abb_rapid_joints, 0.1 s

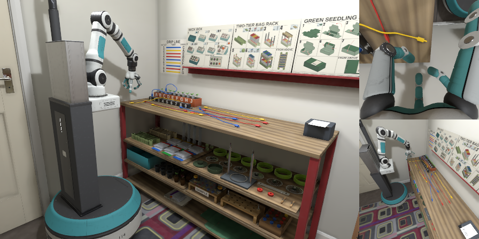R joints -22 10 117 14 45 -108, 491 234 907, 6 20 -98, -53 84 14, 40, tips 0 -28 133, 113 -37 129, 16 22 133, -17 22 132, -113 -37 129. Torso joints 563. Base. Camera -622 -1312 1173, 71 65 -27, 68 -74 2
MoveAbsJ [-22.5,10.4,117.1,13.7,45.2,-108.4], vmax, fine, tool0;
g_MoveTo 39.7;
Set_thumb [0.0,-27.9,132.5];
Set_index [112.7,-36.8,129.0];
Set_middle [16.2,22.4,132.7];
Set_ring [-16.9,22.3,132.4];
Set_little [-112.6,-36.7,129.2];
Set_torso [562.9];
Set_base [0.0,0.0,0.0];

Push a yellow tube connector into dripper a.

MoveAbsJ [-25.3,12.4,115.0,7.8,47.1,-114.3], vmax, fine, tool0;
g_MoveTo 39.5;
Set_index [113.3,-37.1,129.5];
Set_middle [16.0,22.4,132.7];
Set_ring [-16.9,22.2,132.4];
Set_little [-112.8,-36.8,128.9];
Set_base [0.0,-0.1,0.0];
